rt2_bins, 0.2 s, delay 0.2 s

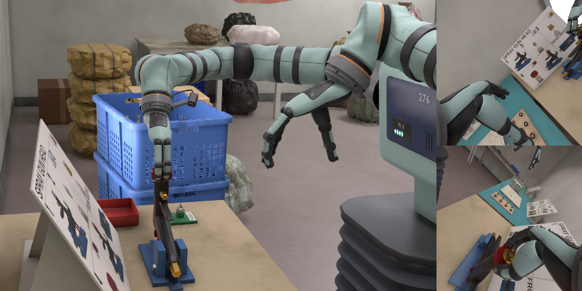R 547 -158 980, 0 0 -100, 18 98 0, 33, tips 13 17 105, 20 61 105, 5 62 105. L 419 201 1111, 0 0 -100, -100 0 0, 81, tips 13 10 103, 18 -89 104, 3 -90 105. Base. Camera 762 948 1350, -27 -92 -27, -96 27 4

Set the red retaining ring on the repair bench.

0 128 128 127 128 128 211 199 128 128 128 128 128 128 128 128 128 128 128 128 128 128 128 0 128 128 128 128 128 128 128 128 128 128 128 128
